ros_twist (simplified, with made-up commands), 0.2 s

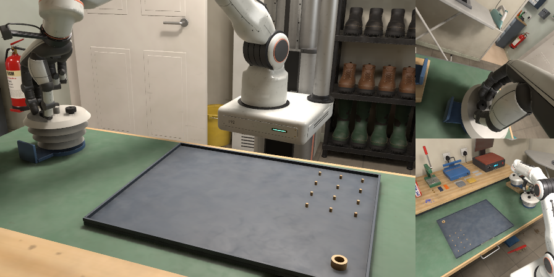R 673 -327 943, 1 -1 -100, -36 -93 0, 34, tips 21 39 177, 34 94 178, 9 94 178, -14 58 92, -31 56 84. Base. Camera 1359 528 1263, -81 -46 -36, -50 87 0

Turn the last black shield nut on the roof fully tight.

twist: {linear: {x: 0.000, y: 0.000, z: 0.000}, angular: {x: 0.01, y: 0.02, z: 0.94}}
gripper: {position: 0.033}
thumb: {thumb_x: 0.000, thumb_y: 0.000, thumb_z: 0.000}
index: {index_x: 0.000, index_y: 0.000, index_z: 0.000}
middle: {middle_x: 0.000, middle_y: 0.000, middle_z: 0.000}
ring: {ring_x: 0.000, ring_y: -0.004, ring_z: 0.005}
little: {little_x: 0.003, little_y: 0.000, little_z: 0.006}
cmd_vel: {linear: {x: 0.000, y: 0.000}, angular: {z: 0.00}}
